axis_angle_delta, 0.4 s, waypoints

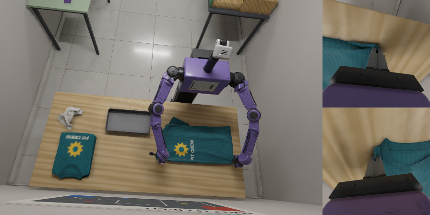R 642 -264 823, 6 1 -100, -100 -1 -6, 4. L 636 357 824, 7 0 -100, 100 0 7, 4. Base. Camera 852 -409 2479, -38 7 -92, -5 99 10

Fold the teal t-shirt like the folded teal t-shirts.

right position: 0.2 0.0 0.0; rotation: -0.11 0.99 -0.12 0.4; gripper: 0.0
left position: 0.2 0.0 -0.1; rotation: 0.24 0.78 0.57 0.6; gripper: 0.4
base: 0.0 0.0 0.0
